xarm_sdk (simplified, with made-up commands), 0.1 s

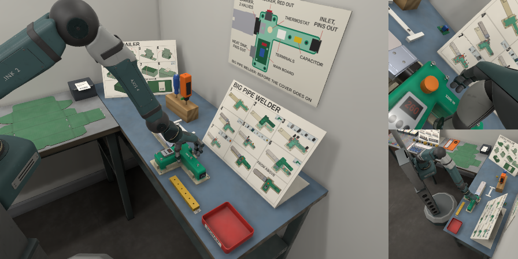R 337 -505 848, -7 -5 -100, 56 -83 0, 65, tips 15 7 124, 21 86 125, 4 87 125. Base. Camera -374 -524 1520, 80 0 -61, 1 -100 1
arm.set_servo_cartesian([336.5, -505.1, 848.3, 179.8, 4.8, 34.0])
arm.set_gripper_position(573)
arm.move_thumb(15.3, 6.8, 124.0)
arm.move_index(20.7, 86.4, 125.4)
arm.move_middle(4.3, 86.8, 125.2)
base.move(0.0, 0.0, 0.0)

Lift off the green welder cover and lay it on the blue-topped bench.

arm.set_servo_cartesian([336.5, -505.0, 848.5, 179.8, 4.7, 34.1])
arm.set_gripper_position(483)
arm.move_thumb(15.3, 12.8, 124.0)
arm.move_index(20.7, 81.4, 125.4)
arm.move_middle(4.3, 81.8, 125.2)
